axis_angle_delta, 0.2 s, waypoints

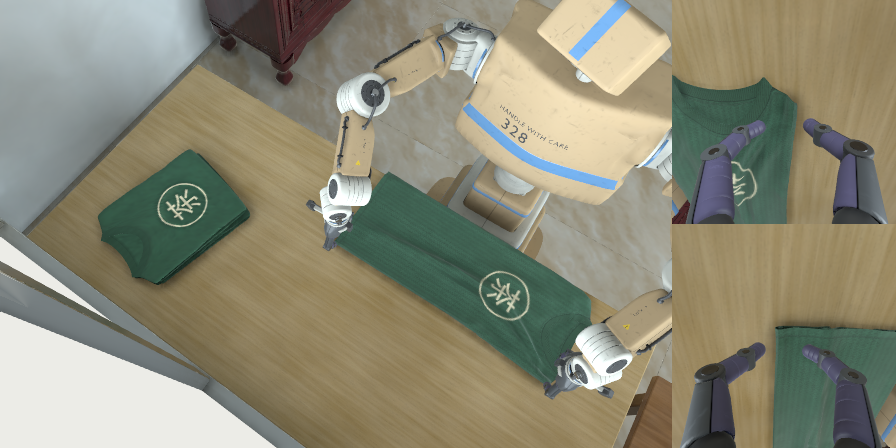R 473 -312 851, -9 0 -100, -100 -2 9, 43, tips 0 -30 146, 0 30 147. L 483 316 852, -9 0 -100, 100 2 -9, 44, tips 0 31 146, 0 -30 146. Base. Camera 906 -40 2117, -33 -22 -92, -56 83 1

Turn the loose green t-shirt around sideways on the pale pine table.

right position: -0.1 0.4 1.7; rotation: -0.02 -0.13 0.99 5.1; gripper: 4.7; thumb: 0.0 -0.2 0.0; index: 0.0 0.2 0.0
left position: -0.5 -0.6 1.7; rotation: -0.02 -0.12 0.99 5.5; gripper: 4.8; thumb: 0.0 0.2 0.0; index: 0.0 -0.2 0.0
base: 0.0 0.0 0.0
